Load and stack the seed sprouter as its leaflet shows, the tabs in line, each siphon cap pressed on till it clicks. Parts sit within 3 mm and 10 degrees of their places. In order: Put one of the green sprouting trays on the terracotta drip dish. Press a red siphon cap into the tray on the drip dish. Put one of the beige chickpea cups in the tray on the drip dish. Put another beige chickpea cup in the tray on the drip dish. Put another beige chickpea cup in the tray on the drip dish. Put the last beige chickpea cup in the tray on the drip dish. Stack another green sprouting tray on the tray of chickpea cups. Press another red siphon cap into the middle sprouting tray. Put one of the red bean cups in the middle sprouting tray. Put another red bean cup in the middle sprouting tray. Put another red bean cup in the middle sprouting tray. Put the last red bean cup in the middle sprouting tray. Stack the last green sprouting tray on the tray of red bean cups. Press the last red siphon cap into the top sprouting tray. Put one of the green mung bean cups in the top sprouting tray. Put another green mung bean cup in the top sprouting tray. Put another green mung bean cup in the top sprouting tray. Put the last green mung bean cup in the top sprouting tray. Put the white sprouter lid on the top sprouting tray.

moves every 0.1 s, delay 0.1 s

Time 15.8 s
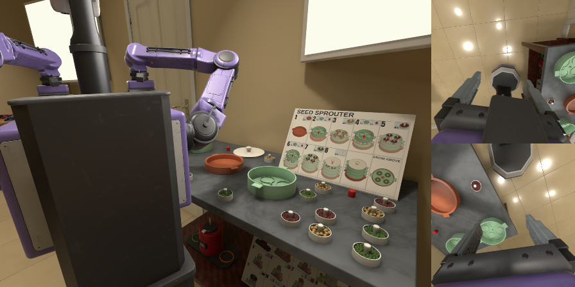C515 R430526465500600500414500449094e512484455 L343527467500600501586500551094e361476384

L497503504 B552500500
B559500500
B563500500
B564500500
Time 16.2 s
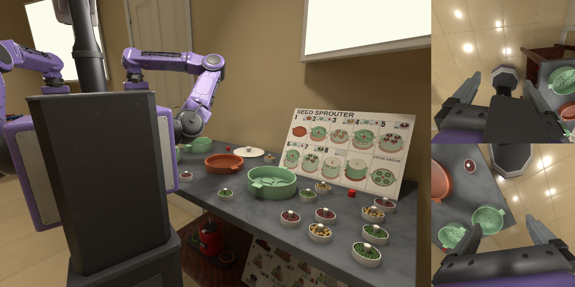C515 R418527485500600500414500449094e502484473 L331528487500600500586500551094e351476402

B562500500
L500500500 B557500500
B549500500
B538500500
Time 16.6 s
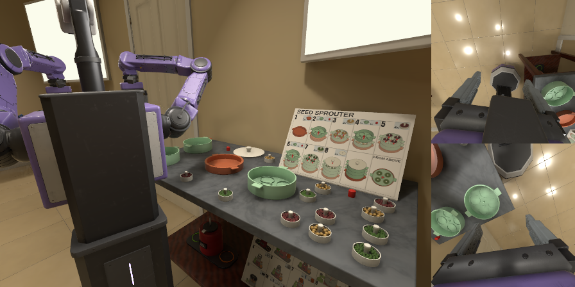C515 R405527508500600500414500449094e489484496 L318528510500600500586500551094e337476425

B526500500
B512500500
B503500497
B499500492
